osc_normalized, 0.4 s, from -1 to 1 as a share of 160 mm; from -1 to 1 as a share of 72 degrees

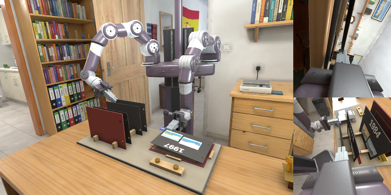R 387 -342 151, 33 75 -57, 91 -42 -3, 1. L 493 -54 41, 91 -41 0, 4 9 100, 1. Base. Camera 1210 -30 415, -94 -16 -29, -15 99 -6

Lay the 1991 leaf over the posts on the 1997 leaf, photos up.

[0.000, 0.000, 0.000, 0.000, 0.000, 0.000, 1.00, -0.001, 0.005, -0.044, 0.000, 0.000, 0.000, 0.99, 0.000, 0.000, 0.000]
